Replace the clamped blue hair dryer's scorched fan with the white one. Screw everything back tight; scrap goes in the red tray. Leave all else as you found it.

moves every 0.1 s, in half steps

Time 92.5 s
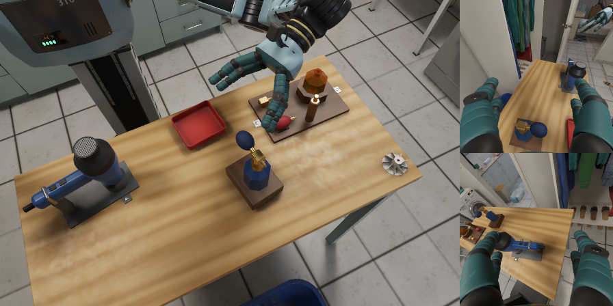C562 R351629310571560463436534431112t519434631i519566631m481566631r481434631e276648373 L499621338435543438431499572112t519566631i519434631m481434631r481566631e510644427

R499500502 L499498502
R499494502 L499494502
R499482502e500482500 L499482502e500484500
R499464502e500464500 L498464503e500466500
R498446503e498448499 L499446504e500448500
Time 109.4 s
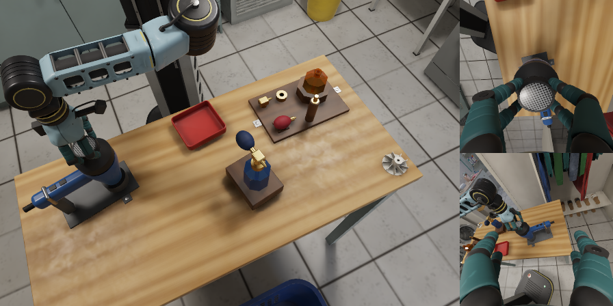C562 R346605364552560439415534461112t519434631i519566631m481566631r481434631e300624450 L410656335500600500546500411036t520525630i519473631m481473630r481526631e477606374

L505498504500360500500t499500500i500499500m500500499r500499500
L505498504500384500500t500502500i500498500m500498500r500502500
L502498504500426500500t500504500i500496500m500497500r500504500
L502498504t500506500i500495500m500496500r500507500
Lt500506500i500495500m500496500r500507500
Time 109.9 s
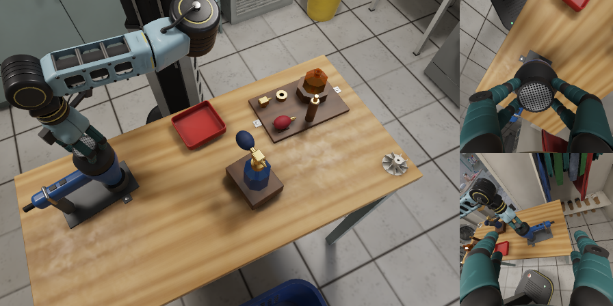C562 R346605364552560439415534460112t519434631i519566631m481566631r481434631e300624450 L411656335500600500589500455047t519531630i519468631m481468630r481532631e476608374

L502498501500524500500t500504501i500497500r500505500
L502498501500572500500m500499501r500502500
L502498501500616500500
L503498502500642500500t499500500r500499500
L503498502500650500500
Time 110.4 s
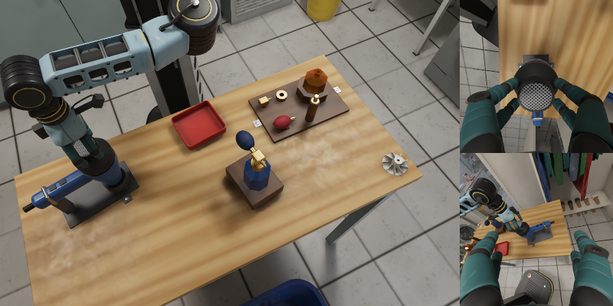C562 R346605364552560439415534460112t519434631i519566631m481566631r481434631e300624450 L411656335500600500545500411052t519534631i519466631m481466631r481534631e476606374

L503500502500652500500
L503500502500652500500
L502498501500652500500
L502498501499652502500
L502498501499652502500
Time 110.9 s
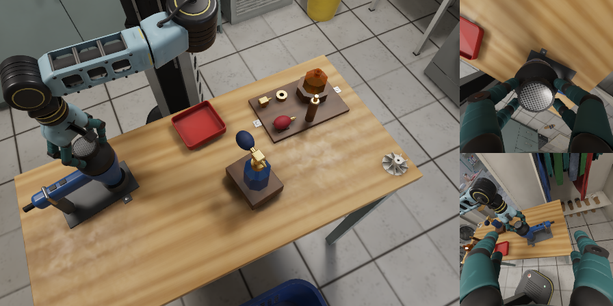C562 R346605364552560439415534460112t519434631i519566631m481566631r481434631e300624450 L411656334500600500441500419052t518534631i519466631m481466631r481534631e476604374

L502498501499652502500
L502498501500652500500
L500498503500652500500
L502500504500652500500
L502500504500652500500
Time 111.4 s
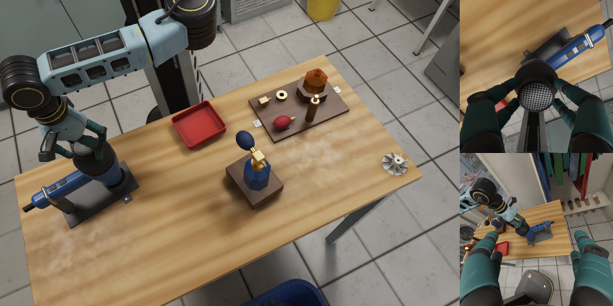C562 R346605364552560439415534460112t519434631i519566631m481566631r481434631e300624450 L410656334500600500401500515052t518534631i519466631m481466631r481534631e476602374

L503500502500652500500
L503498502500652500500
L502498504502652501500
L504498505502626501500t500495500i500505500m500505500r500495500
L503498502500580500500
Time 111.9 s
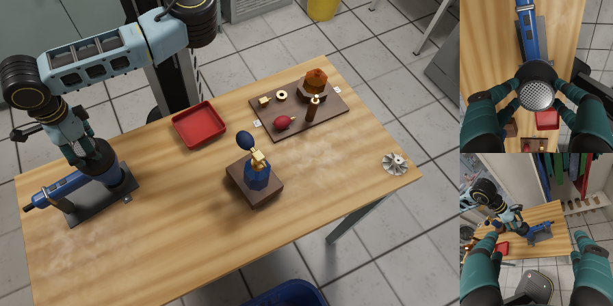C562 R346605364552560439415534460112t519434631i519566631m481566631r481434631e300624450 L410656335500600500462500592047t518532631i519468631m481468631r481532631e477601374

L503498502t500495500i500505500m500505500r500495500
Lt500495500i500505500m500505500r500495500
Lt501500500i500505500m500505500r500495500
Lt500492498i500512497m500513496r500488497
Lt500476492i500535486m500536485r500465486
Lt500464483i500550470m500550469r500451470
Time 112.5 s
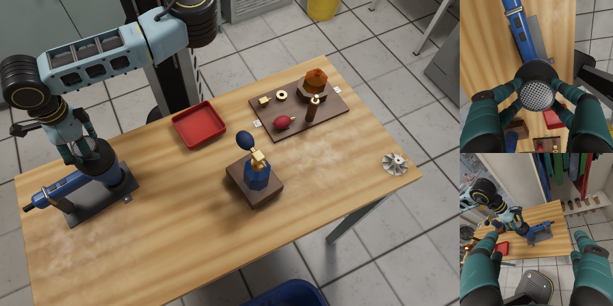C562 R346605364552560439415534461112t519434631i519566631m481566631r481434631e300624450 L410656335501600500471500596038t519527631i519473631m481473631r481527631e477601374

Lt500466484i500547472m500548471r500453471
Lt499470487i500543476m500544475r500457476
L503498502500492503500t499474490i500539480m500540479r500461480
L503498502500454503500t499476491i500538482m500538481r500463482
L503498502502412501500t499479493i500533486m500534485r500468486e499508502
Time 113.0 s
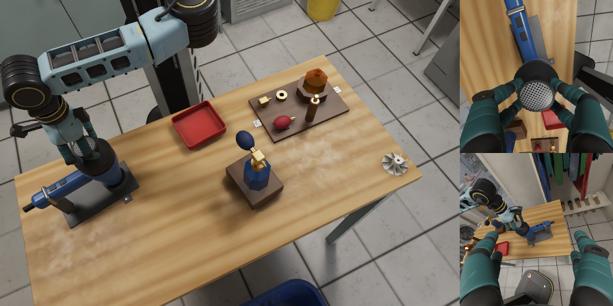C562 R346605364552560439415534460112t519434631i519566631m481566631r481434631e300624450 L410656335500600500464500593036t520526630i519473631m481474631r481526631e477601374

L502498501500378500500t499480494i500531488m500532487r500470488
L502498501500364500500t499480493i500532487m500532486r500469487
L502498501500360500500t499477492i500535485m500535484r500466485
L503498502500360500500
L503498502500360500500t499478492i501534485
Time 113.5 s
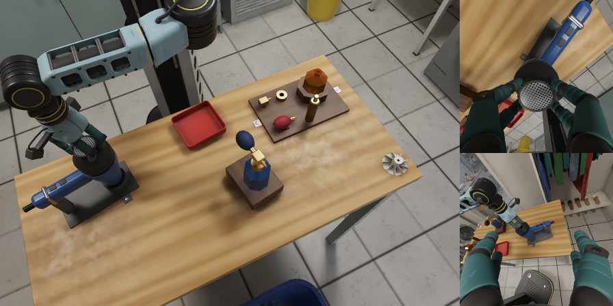C562 R346605364552560439415534460112t519434631i519566631m481566631r481434631e300624450 L410656335500600500404500527037t519526630i519473631m481474631r481526631e476602374

L503498502499360502500
L504498501499358502500e497514500
L504498501500358500500
L504498501500358500500
L504498501498360499500
